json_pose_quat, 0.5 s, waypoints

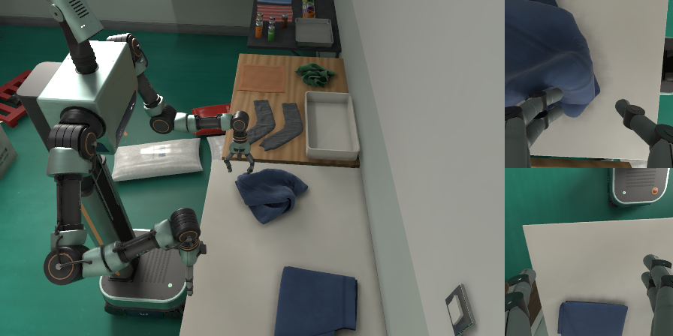R 399 -407 254, 0 0 -100, 0 100 0, 126, tips 0 -75 146, 12 74 147, -12 74 147. L 485 162 78, 0 -26 -97, -100 0 0, 64, tips 0 41 146, 12 -39 147, -12 -39 147. Base. Camera 602 -953 1336, -4 67 -74, 100 7 1
{"right": {"position": [0.399, -0.407, 0.254], "rotation": [0.001, 0.000, -1.000, -0.001], "gripper": 0.126, "thumb": [0.000, -0.075, 0.146], "index": [0.012, 0.074, 0.147], "middle": [-0.012, 0.074, 0.147]}, "left": {"position": [0.485, 0.162, 0.078], "rotation": [0.093, 0.703, -0.699, 0.091], "gripper": 0.064, "thumb": [0.000, 0.041, 0.146], "index": [0.012, -0.039, 0.147], "middle": [-0.012, -0.039, 0.147]}, "base": [0.000, 0.000, 0.000]}

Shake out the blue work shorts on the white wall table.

{"left": {"position": [0.487, 0.159, 0.065], "thumb": [0.000, 0.042, 0.146], "index": [0.012, -0.040, 0.147], "middle": [-0.012, -0.040, 0.147]}, "base": [0.000, 0.000, -0.001]}
